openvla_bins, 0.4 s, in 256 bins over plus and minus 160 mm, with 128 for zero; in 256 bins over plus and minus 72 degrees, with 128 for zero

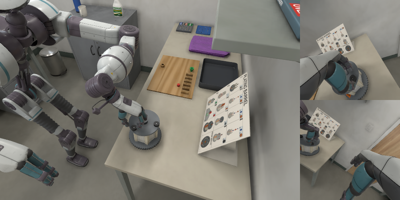R -353 206 505, 2 68 73, 96 19 -19, 119, tips 21 -14 152, 30 130 154, 6 130 155. L -81 113 809, 0 69 72, -100 -1 1, 32, tips 21 -31 154, 34 -84 154, 9 -84 154. Base. Camera 844, -2 -68 -73

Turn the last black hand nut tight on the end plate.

128 128 128 128 128 128 255 128 128 128 128 128 128 128 128 128 128 139 140 127 120 119 33 128 119 128 128 135 128 128 135 128 128 128 128
